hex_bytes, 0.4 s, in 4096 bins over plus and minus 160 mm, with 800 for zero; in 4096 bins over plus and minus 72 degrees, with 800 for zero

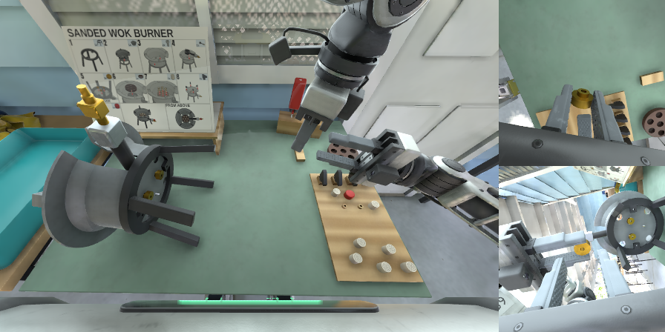R 155 233 226, -97 -14 22, -14 99 3, 40. L 100 222 238, -14 99 4, 48 4 87, 25. Base. Head 0 52. Camera 496, 0 79 61, 100 0 0

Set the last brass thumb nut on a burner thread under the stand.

800800800800800800A3A7FC7FF80380A8006A7FFF800800800800800
